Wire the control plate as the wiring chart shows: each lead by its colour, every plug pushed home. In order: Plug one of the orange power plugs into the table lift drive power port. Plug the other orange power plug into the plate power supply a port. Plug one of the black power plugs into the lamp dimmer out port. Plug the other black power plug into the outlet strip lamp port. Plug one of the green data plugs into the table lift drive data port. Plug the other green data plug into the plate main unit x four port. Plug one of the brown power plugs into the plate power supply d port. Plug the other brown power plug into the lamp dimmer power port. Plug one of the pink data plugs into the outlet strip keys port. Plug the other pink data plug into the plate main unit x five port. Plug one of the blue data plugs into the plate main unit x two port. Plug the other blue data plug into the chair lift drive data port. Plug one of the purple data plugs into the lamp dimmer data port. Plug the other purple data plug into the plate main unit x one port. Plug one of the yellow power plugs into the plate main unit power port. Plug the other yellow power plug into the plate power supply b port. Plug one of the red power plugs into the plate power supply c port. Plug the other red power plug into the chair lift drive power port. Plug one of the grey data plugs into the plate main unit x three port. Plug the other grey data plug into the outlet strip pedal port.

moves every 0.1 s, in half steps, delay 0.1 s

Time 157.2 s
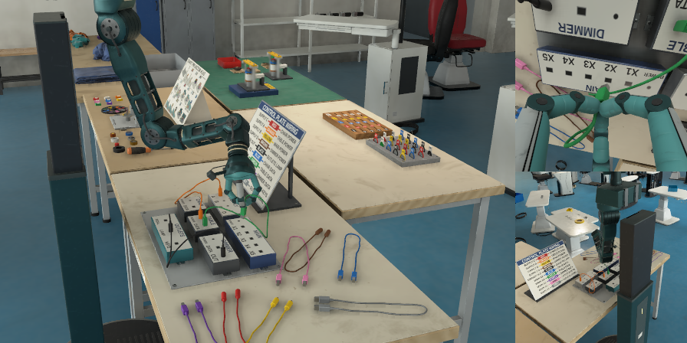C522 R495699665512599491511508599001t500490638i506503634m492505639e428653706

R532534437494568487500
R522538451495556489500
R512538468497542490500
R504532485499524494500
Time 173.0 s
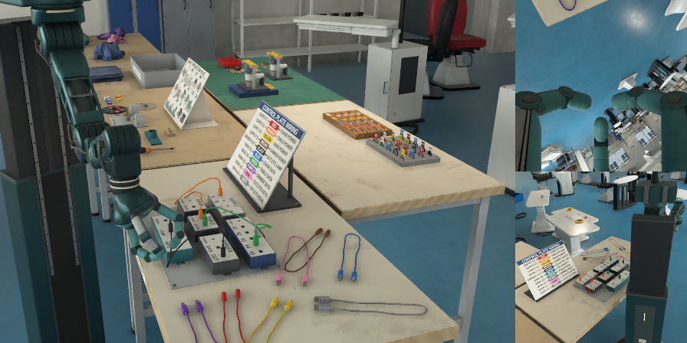C522 R458656515557571460565430470027t500478637i519511637m481511636e407622592

B526498479
B515498487
R499496508 B506499497
B503499508
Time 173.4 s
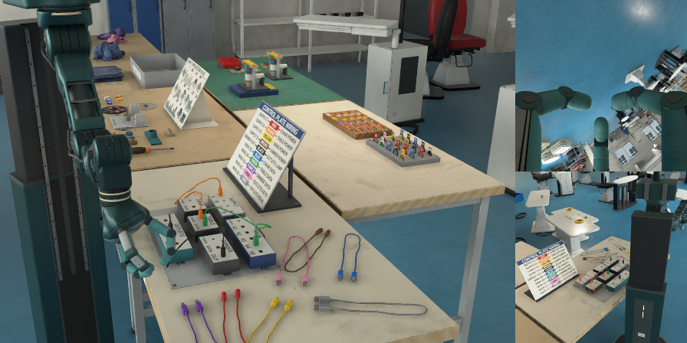C522 R456656502555571457563431466027t500478637i519511637m481511636e410622580

R499496506 B506499518
B511499529
R506504497 B516499540
B520500551
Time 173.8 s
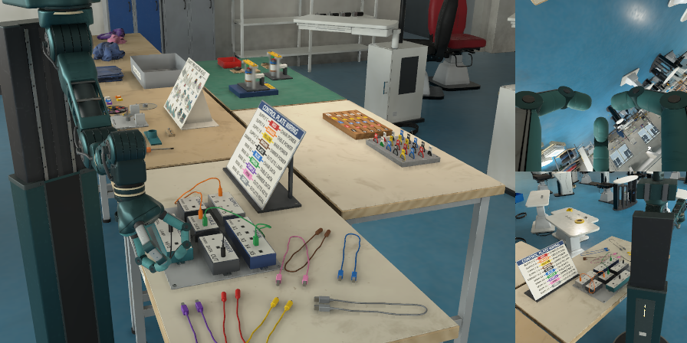C522 R466654506558571459565430470027t500478637i519511637m481511636e415622580

B523500561
R504500501 B526501571
B529501578
R502498504 B531502584
